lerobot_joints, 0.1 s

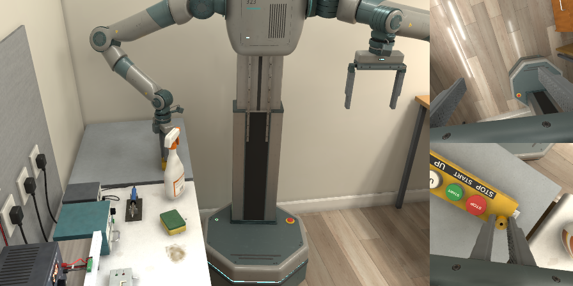R joints -15 72 -53 126 23 -57 -57, 189 -407 65, 3 -1 -100, 85 53 2, 21. L joints 74 57 -66 122 88 -103 63, 501 304 443, 0 0 -100, 0 -100 0, 128. Torso joints 930. Base. Camera 1694 -130 948, -88 -4 -48, -4 100 -1
{"right_j1.pos": -14.5, "right_j2.pos": 72.3, "right_j3.pos": -52.5, "right_j4.pos": 126.4, "right_j5.pos": 23.4, "right_j6.pos": -57.3, "right_j7.pos": -56.9, "right_grip.pos": 16, "left_j1.pos": 74.1, "left_j2.pos": 57.1, "left_j3.pos": -66.3, "left_j4.pos": 122.3, "left_j5.pos": 88.1, "left_j6.pos": -103.1, "left_j7.pos": 63.2, "left_grip.pos": 100, "t1.pos": 929.6, "forward.pos": 0.0, "left.pos": 0.0, "turn_left.pos": 0.0}

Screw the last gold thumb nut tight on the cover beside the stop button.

{"right_j1.pos": -19.3, "right_j2.pos": 71.1, "right_j3.pos": -46.4, "right_j4.pos": 126.4, "right_j5.pos": 24.4, "right_j6.pos": -58.2, "right_j7.pos": -32.9, "right_grip.pos": 12, "left_j1.pos": 74.1, "left_j2.pos": 57.1, "left_j3.pos": -66.3, "left_j4.pos": 122.4, "left_j5.pos": 88.1, "left_j6.pos": -103.1, "left_j7.pos": 63.3, "left_grip.pos": 100, "t1.pos": 929.7, "forward.pos": 0.0, "left.pos": 0.1, "turn_left.pos": 0.0}
